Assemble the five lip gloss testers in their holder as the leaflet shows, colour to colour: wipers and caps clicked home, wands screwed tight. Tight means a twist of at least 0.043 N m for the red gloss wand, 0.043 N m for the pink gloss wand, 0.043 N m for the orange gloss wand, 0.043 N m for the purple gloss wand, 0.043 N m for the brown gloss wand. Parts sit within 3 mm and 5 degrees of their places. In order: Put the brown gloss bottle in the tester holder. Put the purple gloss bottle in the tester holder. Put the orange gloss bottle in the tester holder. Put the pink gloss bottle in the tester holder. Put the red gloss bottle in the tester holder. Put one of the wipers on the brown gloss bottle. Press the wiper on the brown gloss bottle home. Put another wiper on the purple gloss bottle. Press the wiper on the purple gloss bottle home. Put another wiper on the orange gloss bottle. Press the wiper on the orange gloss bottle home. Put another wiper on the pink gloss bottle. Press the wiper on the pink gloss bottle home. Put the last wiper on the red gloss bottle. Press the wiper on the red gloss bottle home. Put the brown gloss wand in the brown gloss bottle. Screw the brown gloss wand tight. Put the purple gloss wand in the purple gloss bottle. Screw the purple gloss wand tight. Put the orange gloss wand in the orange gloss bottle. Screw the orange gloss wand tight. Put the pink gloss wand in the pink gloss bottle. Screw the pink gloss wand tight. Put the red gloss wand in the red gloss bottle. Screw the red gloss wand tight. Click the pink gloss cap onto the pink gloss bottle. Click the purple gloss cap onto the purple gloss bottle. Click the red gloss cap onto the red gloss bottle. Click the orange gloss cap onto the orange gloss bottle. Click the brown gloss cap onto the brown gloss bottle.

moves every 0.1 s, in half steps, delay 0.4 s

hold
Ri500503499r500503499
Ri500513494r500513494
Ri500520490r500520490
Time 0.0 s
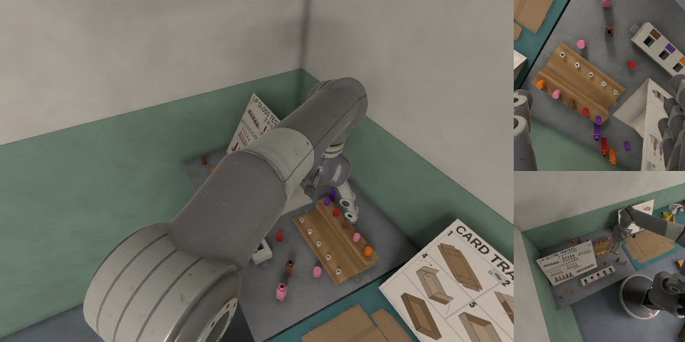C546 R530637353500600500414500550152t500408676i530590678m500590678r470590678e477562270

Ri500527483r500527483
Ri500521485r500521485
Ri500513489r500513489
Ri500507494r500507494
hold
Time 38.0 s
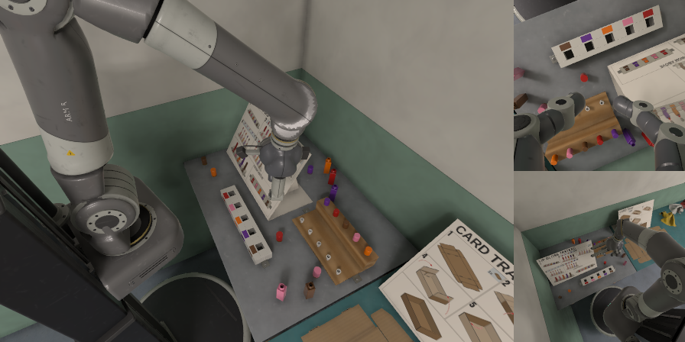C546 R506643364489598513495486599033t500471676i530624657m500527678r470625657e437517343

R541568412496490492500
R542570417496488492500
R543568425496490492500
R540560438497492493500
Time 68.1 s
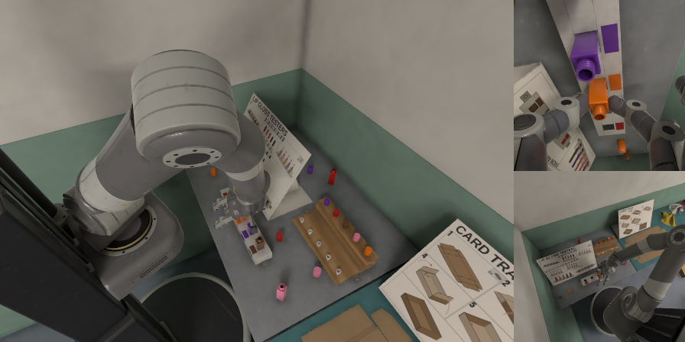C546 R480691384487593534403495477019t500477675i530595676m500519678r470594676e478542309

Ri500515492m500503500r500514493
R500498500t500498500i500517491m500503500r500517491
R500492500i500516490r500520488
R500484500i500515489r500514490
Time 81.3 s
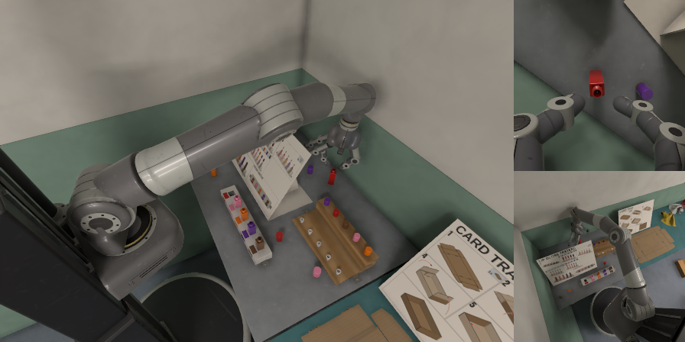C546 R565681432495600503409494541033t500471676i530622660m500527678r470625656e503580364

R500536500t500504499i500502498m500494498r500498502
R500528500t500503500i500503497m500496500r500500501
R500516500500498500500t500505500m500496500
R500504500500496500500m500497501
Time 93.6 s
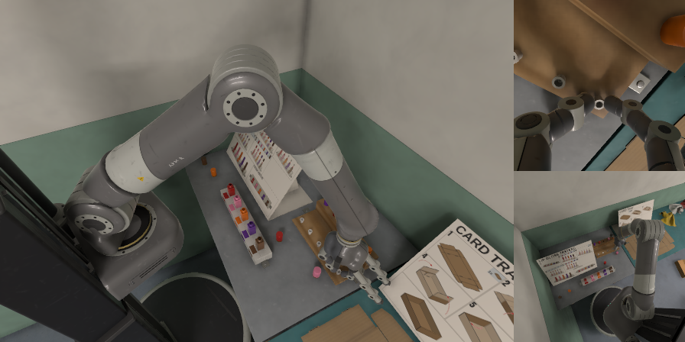C546 R553701337505600497583494444009t500483676i530619661m500515678r470618663e492552339

R478470507500504500500i500492505r500495503e477472502
R457472514499510502500t500505498i500493504r500494503e470466509
R435466521499512502500
R420458526500512500500i500497502m500492497r500496502
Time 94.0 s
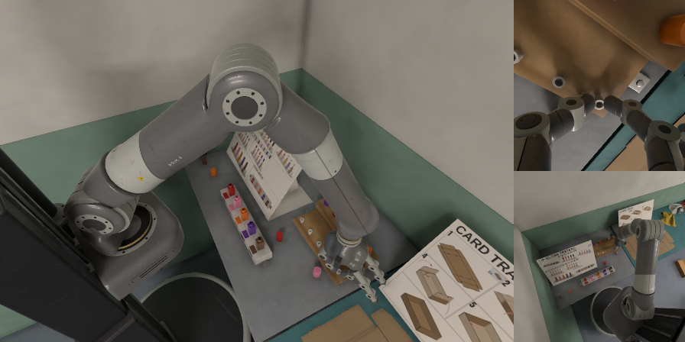C546 R553699337505600497583494444009t500483676i530611667m500515678r470609669e490550339

R411452529500514500500t500506498i500496502m500491497r500496502
R408450529499516502500t500507497i500494503m500489496r500495503
R408450529499516502500t500508497i500494503m500488495r500495503
R405456530501518503500t500509497m500487495r500496502
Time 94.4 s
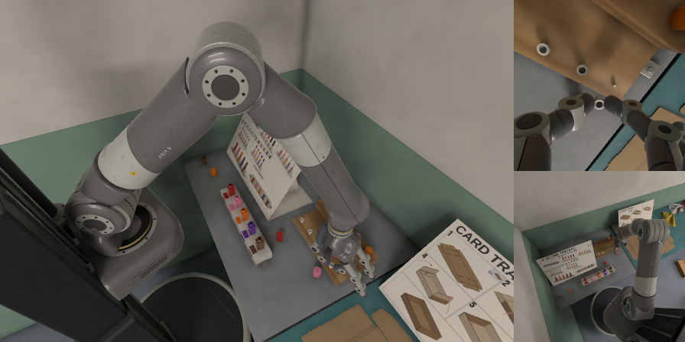C546 R542692340505600496578494438009t500483676i530604672m500515678r470603672e480540342

R401466532501518503500t500510496i500497501m500485494r500497501
R399480535501516503500i500498501
R409494535499512502500r500499500
R421502531499508502500
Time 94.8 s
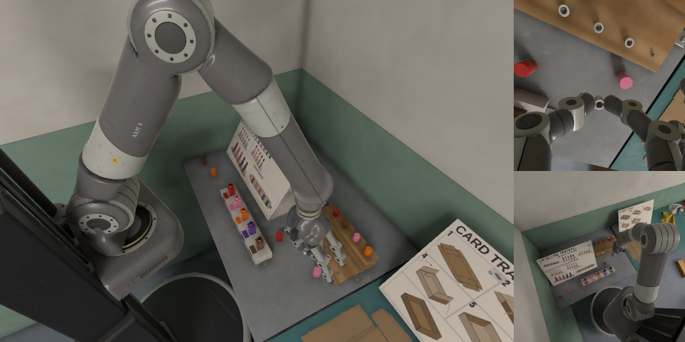C546 R522681347505600495570493429009t500483676i530598675m500515678r470598675e463527346

R442504526
R460504516t500508497i500499500m500487495
R480502508t500507498m500489496r500499501
R493502503t500504499m500493498r500501500
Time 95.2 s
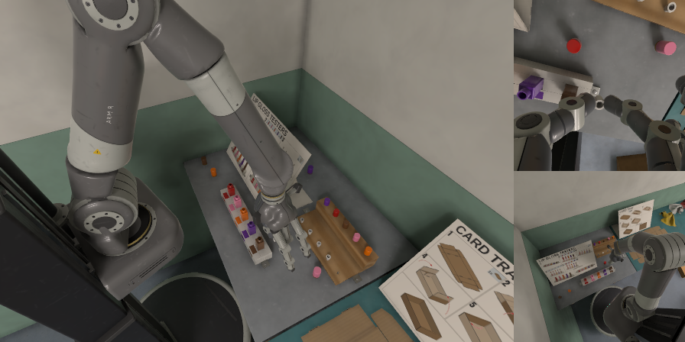C546 R501677354505600495562493422008t500483676i530595676m500515678r470595676e449521350

R500502500501500503500i500504498r500503499
R500500500i500506498r500505498
Ri500506497r500505497
hold
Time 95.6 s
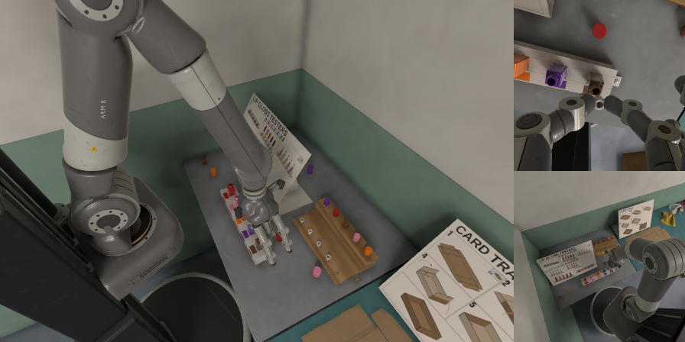C546 R493678357504600495562493421009t500483676i530594676m500515678r470595676e447521350

hold
R501512503497500498500i500502499r500502499
R499522504494500498500
R499524504496500499500t500505498m500492497
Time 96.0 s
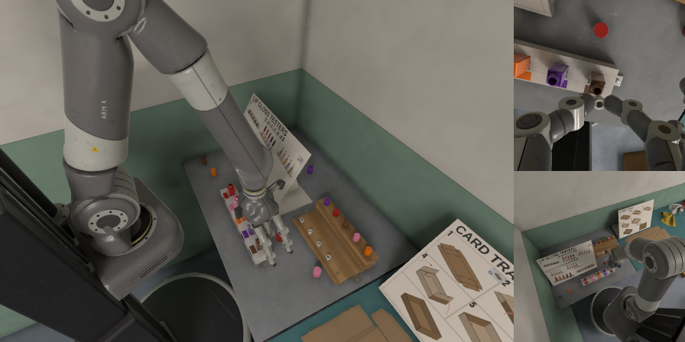C546 R493678357503600495562494421009t500483676i530600674m500515678r470600674e447521350

R500518500m500493497
R499510497
hold
hold
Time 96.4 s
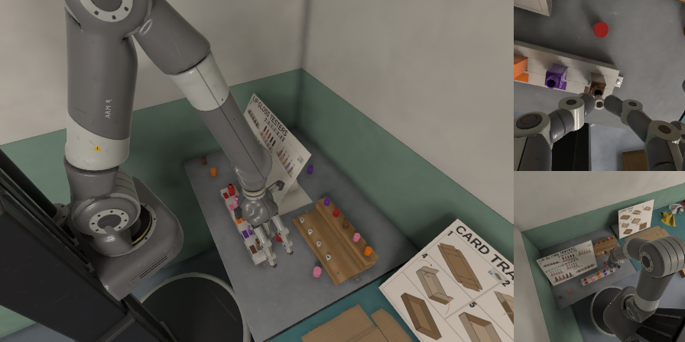C546 R493682357504600492562491422009t500483676i530602672m500515678r470602673e450523354

hold
R500508500
R500514500t500503499m500494498
R500510500t500501500m500498500
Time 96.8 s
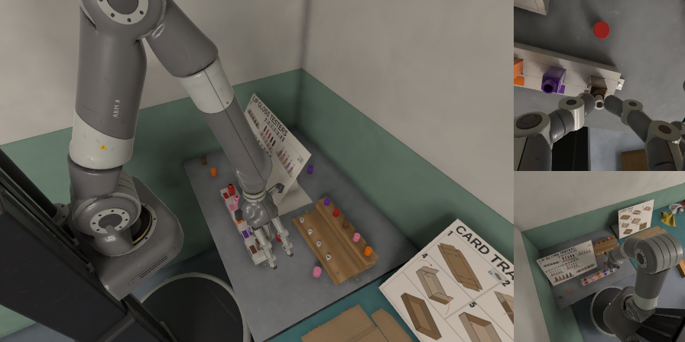C546 R493683357504600492561491422009t500483676i530602672m500515678r470602673e452523355

R500502500t500499500m500501500
R500498500t500498500m500502500
R500496500t500496500m500503500
R500490500t500495500m500504500
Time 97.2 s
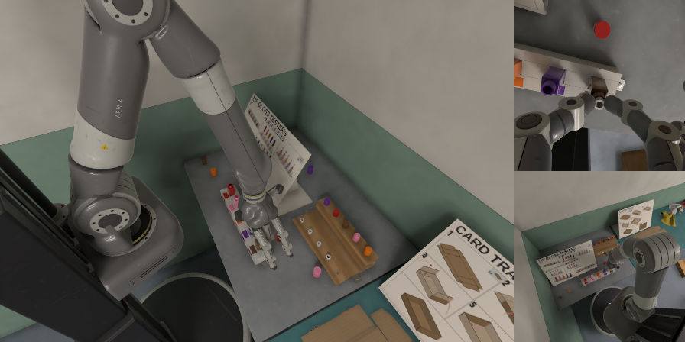C546 R493685357504600492562491422009t500483676i530602672m500515678r470602673e454524356

R501484498t500494500i500511494m500505500r500511494
R503480495i500516490r500515491
R508480488i500516489r500516489
R513486480i500511491r500512491
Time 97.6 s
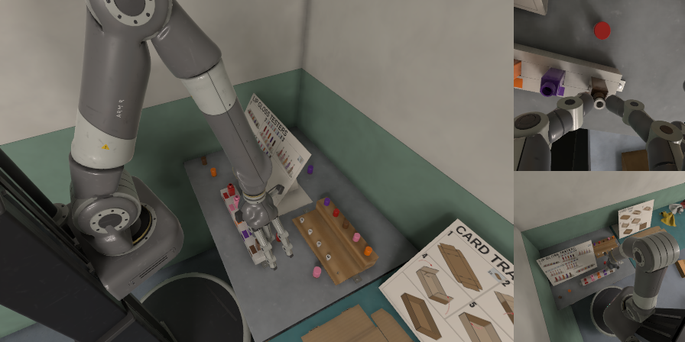C546 R493684357504600492561491422015t500480676i530602672m500518679r470602673e452524356

R518494476i500507494r500508493
R515504481i500505496
R508510488r500502498
R503512495498500499500
